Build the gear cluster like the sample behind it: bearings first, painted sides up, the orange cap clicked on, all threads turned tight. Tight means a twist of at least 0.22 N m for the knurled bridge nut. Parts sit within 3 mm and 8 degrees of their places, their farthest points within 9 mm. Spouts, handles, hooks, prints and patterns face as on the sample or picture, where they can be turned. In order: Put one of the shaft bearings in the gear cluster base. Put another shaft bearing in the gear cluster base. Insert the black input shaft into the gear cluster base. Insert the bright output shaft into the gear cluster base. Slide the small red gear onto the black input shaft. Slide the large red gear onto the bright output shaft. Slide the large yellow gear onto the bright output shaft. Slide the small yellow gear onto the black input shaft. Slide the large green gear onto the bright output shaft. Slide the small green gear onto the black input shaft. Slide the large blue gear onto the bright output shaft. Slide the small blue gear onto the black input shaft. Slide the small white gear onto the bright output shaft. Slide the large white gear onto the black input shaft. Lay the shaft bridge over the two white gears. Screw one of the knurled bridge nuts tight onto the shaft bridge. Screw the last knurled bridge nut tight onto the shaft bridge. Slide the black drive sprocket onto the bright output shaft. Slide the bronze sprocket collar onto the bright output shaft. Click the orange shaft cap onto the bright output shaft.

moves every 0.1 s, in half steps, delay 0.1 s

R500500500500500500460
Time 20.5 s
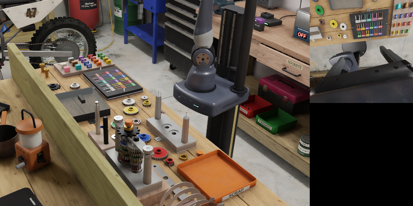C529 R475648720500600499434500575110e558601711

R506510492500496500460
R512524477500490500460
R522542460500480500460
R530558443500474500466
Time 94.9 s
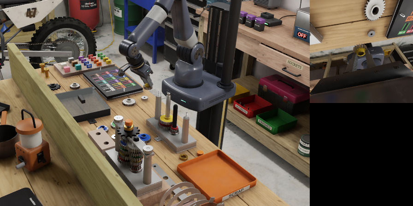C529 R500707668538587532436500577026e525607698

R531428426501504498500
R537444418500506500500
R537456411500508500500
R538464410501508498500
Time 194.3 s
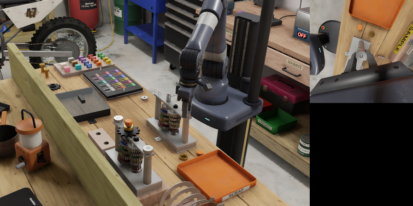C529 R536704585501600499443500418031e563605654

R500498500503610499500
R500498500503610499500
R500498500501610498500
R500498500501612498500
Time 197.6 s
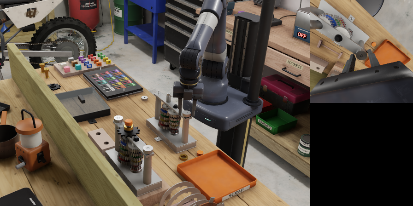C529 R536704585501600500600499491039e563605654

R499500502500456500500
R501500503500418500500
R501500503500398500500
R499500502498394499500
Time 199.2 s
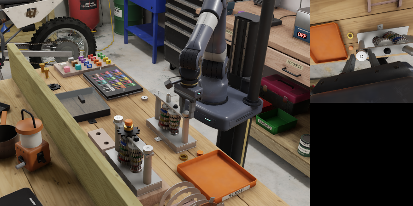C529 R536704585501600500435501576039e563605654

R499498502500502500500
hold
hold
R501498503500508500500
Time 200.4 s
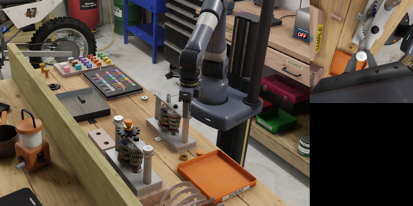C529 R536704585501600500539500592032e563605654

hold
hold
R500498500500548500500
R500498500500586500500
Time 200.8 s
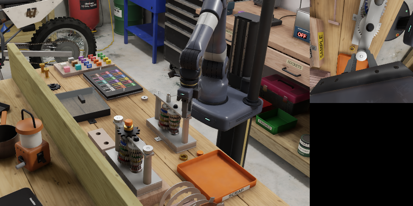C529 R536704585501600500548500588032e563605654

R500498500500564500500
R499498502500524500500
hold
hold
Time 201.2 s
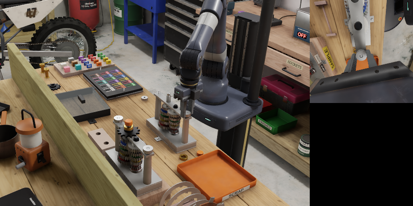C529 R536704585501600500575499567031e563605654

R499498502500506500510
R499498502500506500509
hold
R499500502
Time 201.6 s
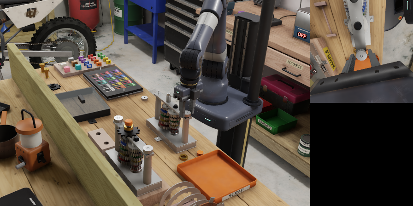C529 R536704585501600500576499565040e563605654

R499496502
R499478502
R499454502
R498426505500498500500
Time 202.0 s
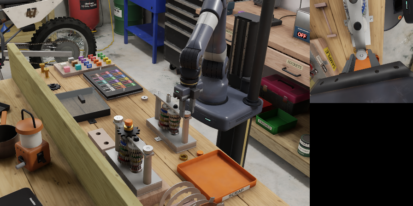C529 R536701585501600500576499564040e564604656

R494408515500494500505
R486414537500486500500
R475436561500478500500
R467472579500470500500
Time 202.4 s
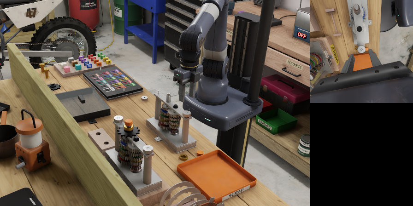C529 R534683590501600500571500570045e568602666

R461506588501464498500
R460526591501464498500
R462532590500464500500
R462536590499464502500
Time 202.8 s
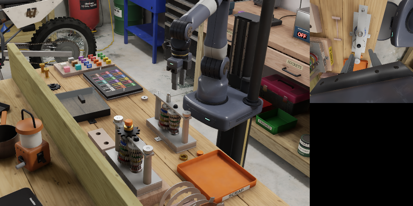C529 R526685609502600499551500586045e571601676

R461536592501464503500
R462536590502464501500
R462536590502462501500
R461536588500464500500
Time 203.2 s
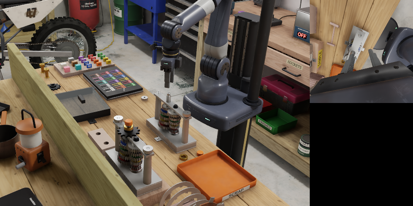C529 R517693629501600499526501597045e575600681

R461536588500464500500
R460538591502462501500
R462536590501464503500
R460536590501464503500
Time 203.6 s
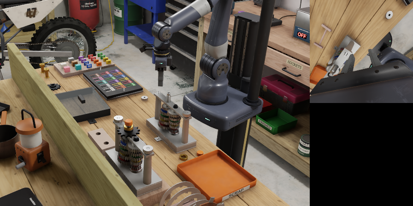C529 R509701648501600499499501600045e574600680

R460536590502464501500
R460536590502464501500
R461538588502464501500
R461546588502464501500
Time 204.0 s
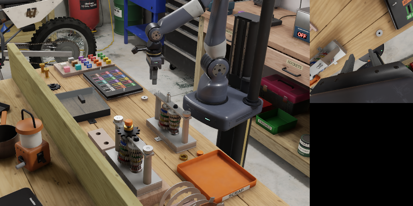C529 R501709667500600499472501596045e566601679

R464556582502466501500
R471574566502474501500
R477586547500480500500
R487582525
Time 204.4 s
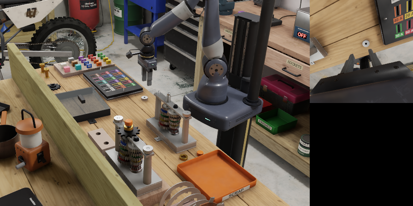C529 R494723683500600499452501588045e549604681

R495568511502496501500
R498540504
R500518500
hold
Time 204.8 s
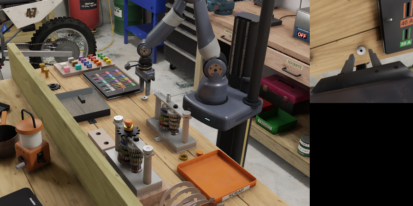C529 R493735686500600499449501586045e540607682

hold
hold
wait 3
R501500498
hold
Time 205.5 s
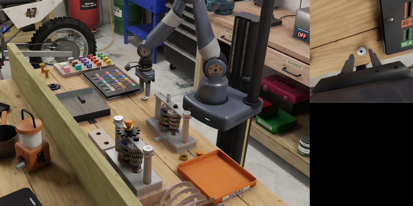C529 R493735685500600500449500586045e540607682

hold
hold
R502516501
R502532501
R500538500
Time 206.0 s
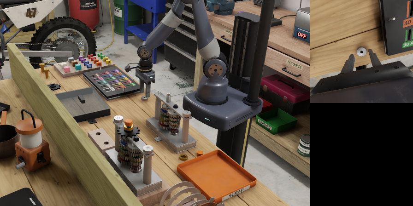C529 R493740685500600500449501586045e537608683

R500532500
R500518500
hold
hold
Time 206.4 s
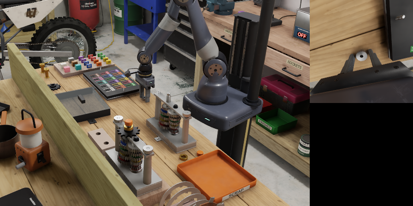C529 R493743685500600500449500586045e533610683

R502498501500500500460
R502498501500500500460
R500500500500500500460
R500500500
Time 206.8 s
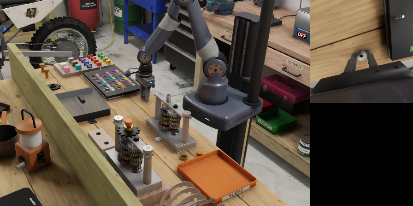C529 R493743685500600500449500586031e533610683

hold
hold
R501478498
R502456495500498500500
R506434476499490502500
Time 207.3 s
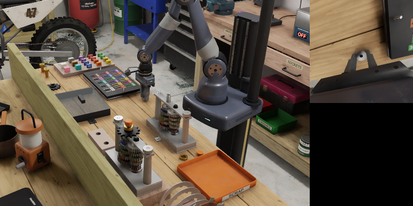C529 R493738685500600500449500586031e537608682

R513426456500480500500
R520428435500472500500
R523436423500468500500
R525442419498468499500
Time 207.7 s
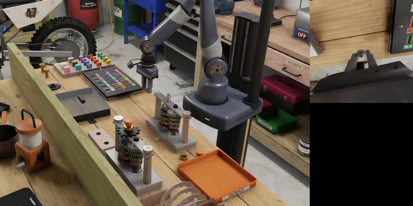C529 R497723672500600500433500575031e554603678

R524440416498466499500
R524440416498466499500
R523442418499466497500
R523442418499466497500
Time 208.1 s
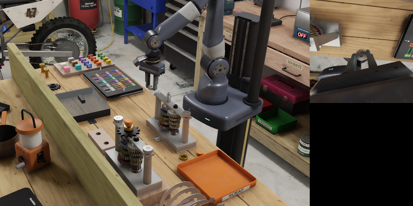C529 R502711654500600500417500555031e565601677

R524442416498466499500
R523444418498466499500
R522446420500468500500
R518468436500474500500
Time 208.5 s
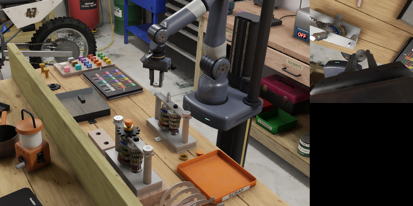C529 R508698636500600500406500533031e570601677

R512492453498480499500
R504506476
R501508494
hold
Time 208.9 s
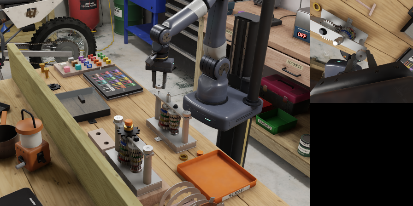C529 R509698630501600499403501524031e568601676

hold
hold
R499508502
R499514502
R500518500
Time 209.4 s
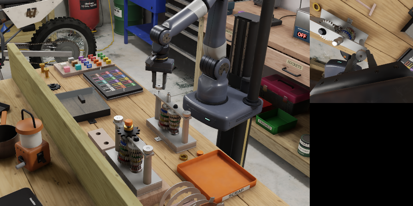C529 R509699630501600500403501524031e567601675

R500516500
R499514502
R499514502500506500500
R502508501500544500500
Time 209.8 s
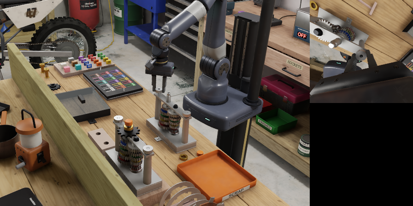C529 R509703630501600499403501525031e566601674

R502506501500584500500
R500506500500602500500
R500506500502606501500
R500504500502608501500
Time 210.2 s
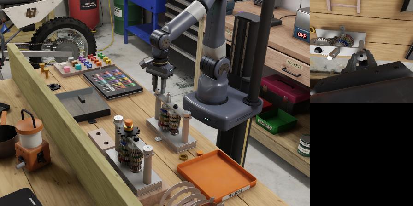C529 R509703630501600499435501576031e566601674

R499504502502608501500
R499504502502608501500
R499504502503608499500
R499504502503608499500
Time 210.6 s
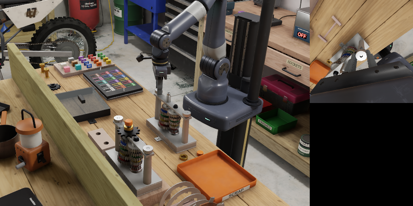C529 R509703630501600499509501600031e566601674

R499504502503606499500
R501504503503606499500
R501504503503608499500
R501504503503608499500
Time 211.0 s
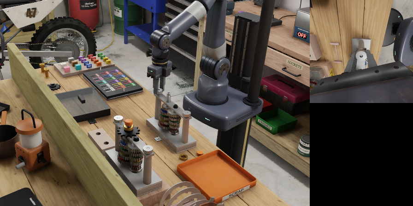C529 R509703629500600499583500555031e566601674

R501504503503608499500
R501504503503608499500
R501504503501608498500
R501504503501608498500
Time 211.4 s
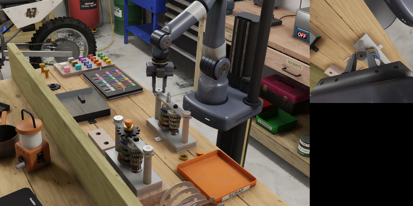C529 R509703629500600499599500488031e566601674

R501504503501600498500
R503504503501562498500
R503504503501524498500
hold
